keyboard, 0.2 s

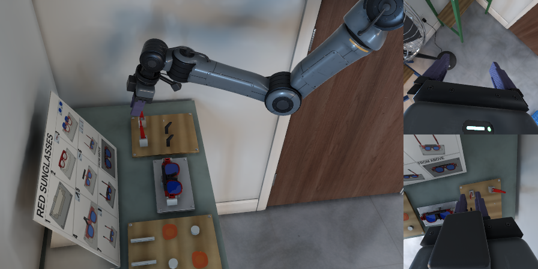R -168 812 903, -32 95 4, -15 -9 99, 22. L 407 796 289, -35 85 39, 78 3 63, 94. Base. Camera 1811, 3 71 70, 100 -4 0

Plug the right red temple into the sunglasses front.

R> d4 f15 w1
